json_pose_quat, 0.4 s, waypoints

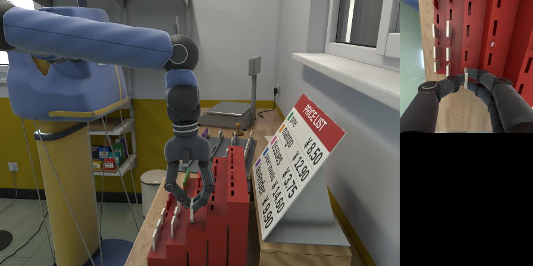R 747 -704 173, 7 2 -100, 98 17 7, 0, tips 0 -12 176, 15 10 178, -15 10 178. Base. Camera 950 -1421 586, -23 92 -30, 97 24 -1
{"arm": {"position": [0.747, -0.704, 0.173], "rotation": [0.020, 0.643, 0.765, 0.029], "gripper": 0.000, "thumb": [0.000, -0.012, 0.176], "index": [0.015, 0.010, 0.178], "middle": [-0.015, 0.010, 0.178]}, "base": [0.000, 0.000, 0.000]}

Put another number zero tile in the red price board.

{"arm": {"position": [0.748, -0.704, 0.162], "rotation": [0.024, 0.643, 0.765, 0.028], "thumb": [0.000, 0.013, 0.163], "index": [0.015, -0.010, 0.168], "middle": [-0.015, -0.010, 0.168]}}
